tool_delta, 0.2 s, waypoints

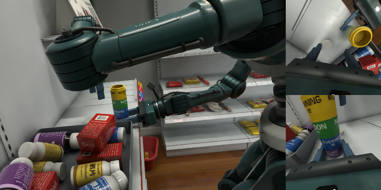R -104 304 613, -98 17 -5, -5 0 100, 48. L -173 206 629, 0 100 1, 53 1 -85, 74. Base. Camera 1202, -3 34 94, 100 8 0

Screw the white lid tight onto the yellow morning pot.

R500500500500500500490 L491492512500499446500 B500500500
